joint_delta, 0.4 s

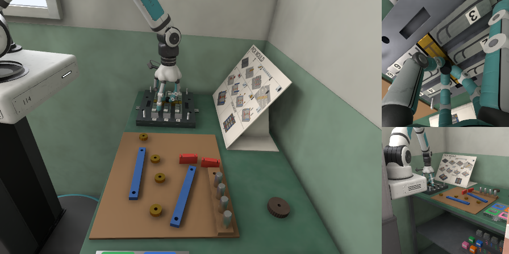R joints -40 37 106 0 37 34, 460 334 59, 0 0 -100, 99 10 0, 15, tips 0 -15 146, 100 -32 140, 10 13 146, -9 13 146, -89 -29 145. Torso joints 707. Base. Camera 601 -517 502, -3 83 -56, 99 9 8

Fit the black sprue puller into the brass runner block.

R500503499500497500490t500501500i500499499m500499500r500499500l500500500 B500500500
